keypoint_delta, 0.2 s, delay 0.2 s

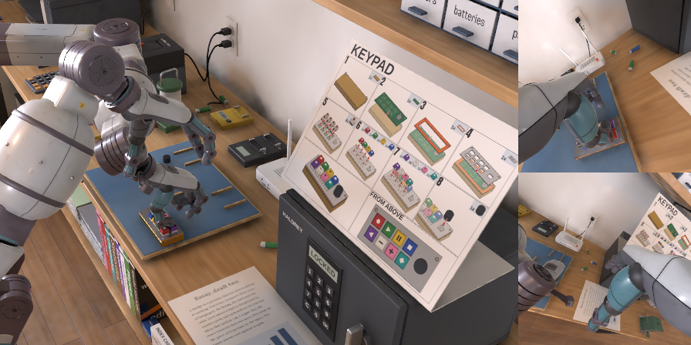R -163 678 1009, 0 100 0, 92 0 40, 119, tips 21 -14 152, 30 130 154, 6 130 155. L -170 953 1171, -1 100 0, -80 -1 -60, 16, tips 24 -31 136, 26 -82 135, 9 -54 93. Camera 1018, 1 57 82, 100 -1 0

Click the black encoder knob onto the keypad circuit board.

R500500500 L492489550498500514501500489t500497498i500500500m500500500
